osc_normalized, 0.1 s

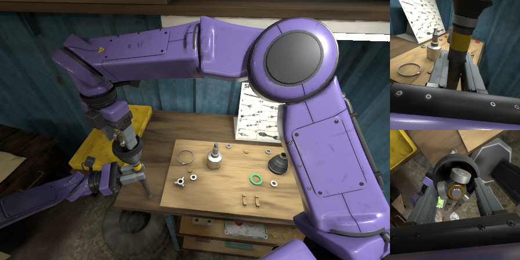R 491 25 366, -1 -2 -100, -76 -65 2, 62. L 491 11 191, -16 -99 1, -99 16 0, 25. Base. Head -23 45. Camera 124 -32 712, 65 -28 -71, -40 -92 0

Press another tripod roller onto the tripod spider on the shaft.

[-0.001, 0.001, 0.028, 0.000, 0.000, 0.034, -0.32, 0.000, 0.000, 0.000, 0.000, 0.000, 0.000, 0.69, 0.000, 0.000, 0.000, 0.000, 0.000]
